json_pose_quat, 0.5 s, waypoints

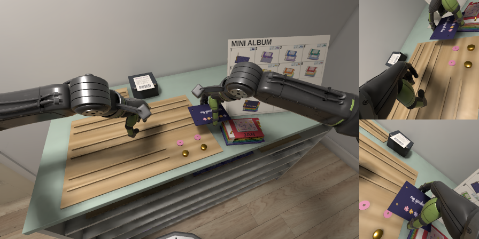R 524 -57 889, 2 0 -100, 94 33 1, 92, tips 15 -6 124, 24 100 125, 6 101 125, -10 41 58, -21 41 53. L 424 168 893, -1 2 -100, -97 24 1, 21, tips 17 -22 107, 17 -72 108, 6 -44 74, -10 -40 66, -22 -39 60. Base. Head 6 46. Camera 103 9 1276, 69 7 -72, 10 -100 0
{"right": {"position": [0.524, -0.057, 0.889], "rotation": [0.006, 0.577, 0.816, 0.004], "gripper": 0.092, "thumb": [0.015, -0.006, 0.124], "index": [0.024, 0.100, 0.125], "middle": [0.006, 0.101, 0.125], "ring": [-0.010, 0.041, 0.058], "little": [-0.021, 0.041, 0.053]}, "left": {"position": [0.424, 0.168, 0.893], "rotation": [0.003, -0.617, 0.787, 0.010], "gripper": 0.021, "thumb": [0.017, -0.022, 0.107], "index": [0.017, -0.072, 0.108], "middle": [0.006, -0.044, 0.074], "ring": [-0.010, -0.040, 0.066], "little": [-0.022, -0.039, 0.060]}, "base": [0.000, 0.000, 0.000], "head": [0.100, 0.799]}

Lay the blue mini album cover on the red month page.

{"right": {"position": [0.515, -0.174, 0.890], "rotation": [0.006, 0.629, 0.777, 0.002], "gripper": 0.077, "thumb": [0.015, 0.006, 0.126], "index": [0.023, 0.093, 0.127], "middle": [0.006, 0.096, 0.126], "ring": [-0.010, 0.043, 0.056], "little": [-0.021, 0.041, 0.052]}, "left": {"position": [0.424, 0.168, 0.894], "thumb": [0.018, -0.021, 0.107], "middle": [0.006, -0.044, 0.075], "ring": [-0.010, -0.040, 0.065], "little": [-0.021, -0.039, 0.059]}}
